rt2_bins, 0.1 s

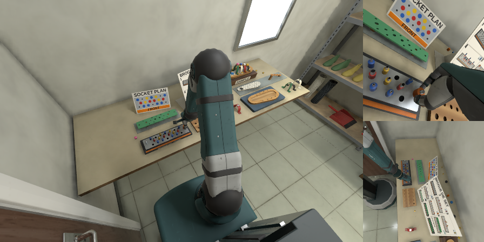R 519 -91 855, -14 3 -99, 96 -22 -14, 7, tips 15 32 124, 15 63 125, 7 45 62. Base. Head -23 52. Camera 9 144 1621, 57 -24 -79, -38 -92 0

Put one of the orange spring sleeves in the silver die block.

0 128 128 126 128 128 128 255 128 128 128 128 128 128 128 128 128 128 128 128 128 128
